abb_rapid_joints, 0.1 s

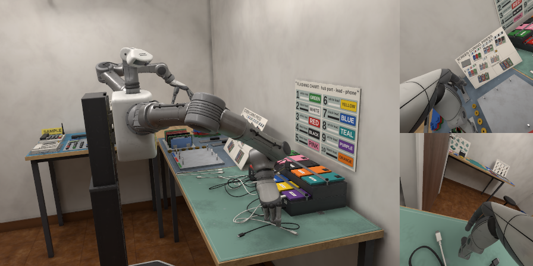R joints 75 90 -102 102 -113 81 -32, 467 -573 52, 14 -2 -99, -35 -94 -3, 7, tips 17 34 122, 18 68 124, 7 47 80, -11 43 71. L joints 77 139 -72 129 -70 52 -170, 355 448 333, 0 0 -100, -100 0 0, 104, tips 9 10 133, 25 -112 135, 6 -113 135, -11 -113 131. Torso joints 710. Base. Camera -5 -1508 633, 22 95 -24, 97 -24 -5
T_ROB_R: MoveAbsJ [75.0,90.0,-101.5,101.6,-113.2,80.8,-32.3], vmax, fine, tool0;
T_ROB_R: g_MoveTo 6.8;
T_ROB_R: Set_thumb [17.0,34.3,122.1];
T_ROB_R: Set_index [18.1,67.6,124.1];
T_ROB_R: Set_middle [7.1,47.0,80.1];
T_ROB_R: Set_ring [-10.7,43.5,71.2];
T_ROB_L: MoveAbsJ [77.4,138.6,-72.5,128.6,-70.1,52.2,-169.5], vmax, fine, tool0;
T_ROB_L: g_MoveTo 103.7;
T_ROB_L: Set_thumb [8.8,9.9,133.1];
T_ROB_L: Set_index [24.9,-112.4,134.8];
T_ROB_L: Set_middle [6.5,-112.6,135.3];
T_ROB_L: Set_ring [-11.4,-113.2,131.3];
Set_torso [710.1];
Set_base [0.0,0.0,0.0];

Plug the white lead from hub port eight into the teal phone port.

T_ROB_R: MoveAbsJ [74.1,86.8,-100.5,96.3,-108.1,83.0,-27.6], vmax, fine, tool0;
T_ROB_R: Set_thumb [17.3,33.7,122.4];
T_ROB_R: Set_index [17.7,68.1,123.8];
T_ROB_R: Set_middle [7.0,47.1,79.9];
T_ROB_R: Set_ring [-10.7,43.7,71.0];
T_ROB_L: MoveAbsJ [77.4,138.5,-72.4,128.5,-70.1,52.2,-169.5], vmax, fine, tool0;
